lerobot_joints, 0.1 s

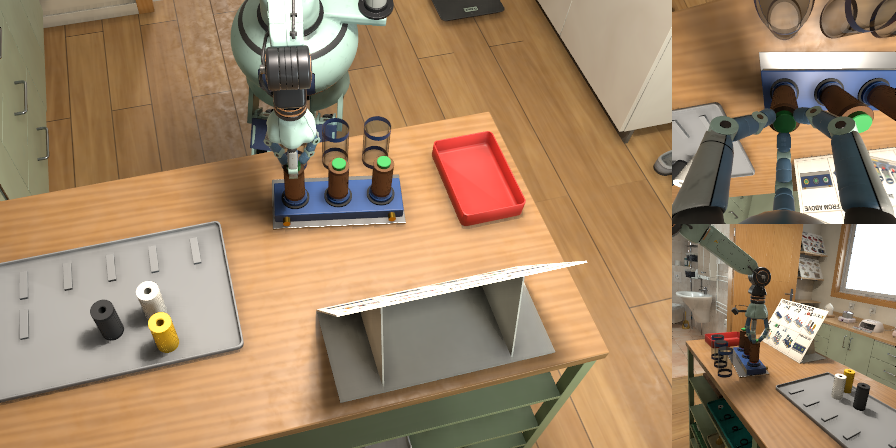R joints -10 20 93 -2 59 -59, 490 84 153, 0 0 -100, 35 94 0, 25, tips 0 -20 147, 19 11 147, -18 10 147. Torso joints 269. Base. Camera 1392 249 1276, -56 -5 -83, -10 99 1
{"j1.pos": -9.9, "j2.pos": 19.5, "j3.pos": 93.0, "j4.pos": -1.9, "j5.pos": 59.2, "j6.pos": -58.6, "grip.pos": 18, "thumb_x.pos": 0.0, "thumb_y.pos": -19.6, "thumb_z.pos": 146.7, "index_x.pos": 18.6, "index_y.pos": 10.5, "index_z.pos": 147.4, "middle_x.pos": -18.0, "middle_y.pos": 10.1, "middle_z.pos": 146.5, "t1.pos": 268.6, "forward.pos": 0.0, "left.pos": 0.0, "turn_left.pos": 0.0}

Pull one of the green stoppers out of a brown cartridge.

{"j1.pos": -10.0, "j2.pos": 19.3, "j3.pos": 92.7, "j4.pos": -1.9, "j5.pos": 59.8, "j6.pos": -58.5, "grip.pos": 7, "thumb_x.pos": 0.0, "thumb_y.pos": -18.6, "thumb_z.pos": 146.3, "index_x.pos": 13.9, "index_y.pos": 7.9, "index_z.pos": 145.4, "middle_x.pos": -15.2, "middle_y.pos": 8.3, "middle_z.pos": 145.9, "t1.pos": 268.6, "forward.pos": 0.0, "left.pos": 0.0, "turn_left.pos": 0.0}
